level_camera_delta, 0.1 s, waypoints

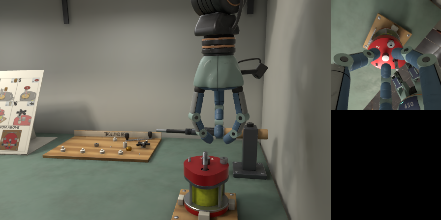R 98 152 504, 2 100 1, -22 2 -98, 22, tips 0 -19 147, 17 10 146, -17 10 147. Base. Camera 309, 0 20 98, 100 3 0

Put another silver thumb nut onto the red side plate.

R462447533509481481501t500500500i500500500m500500500 B500500500
